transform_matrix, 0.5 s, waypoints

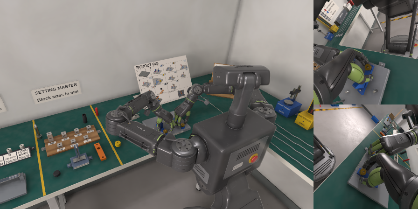R 412 -63 46, -1 0 -100, -10 100 0, 30, tips 15 24 125, 23 69 125, 6 69 125, -10 40 66, -22 40 59. L 412 58 46, 0 0 -100, 66 75 0, 37, tips 16 -17 125, 24 -70 125, 7 -70 125, -10 -40 66, -21 -40 59. Base. Camera -387 585 882, 71 -42 -57, -49 -87 2
right matrix: -0.995 -0.097 -0.011 0.412 -0.097 0.995 0.001 -0.063 0.011 0.002 -1.000 0.046; gripper: 0.030; thumb: 0.015 0.024 0.125; index: 0.023 0.069 0.125; middle: 0.006 0.069 0.125; ring: -0.010 0.040 0.066; little: -0.022 0.040 0.059
left matrix: -0.748 0.664 -0.003 0.412 0.664 0.748 0.003 0.058 0.004 0.001 -1.000 0.046; gripper: 0.037; thumb: 0.016 -0.017 0.125; index: 0.024 -0.070 0.125; middle: 0.007 -0.070 0.125; ring: -0.010 -0.040 0.066; little: -0.021 -0.040 0.059
base: 0.000 0.000 0.000

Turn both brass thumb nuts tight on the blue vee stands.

right matrix: -0.770 -0.638 -0.007 0.411 -0.638 0.770 0.001 -0.061 0.005 0.005 -1.000 0.047; thumb: 0.016 0.024 0.125; ring: -0.010 0.041 0.065; little: -0.021 0.040 0.059
left matrix: -0.994 0.112 -0.008 0.409 0.112 0.994 -0.003 0.059 0.008 -0.004 -1.000 0.048; gripper: 0.031; thumb: 0.016 -0.023 0.124; middle: 0.006 -0.070 0.124
base: 0.000 0.000 -0.001
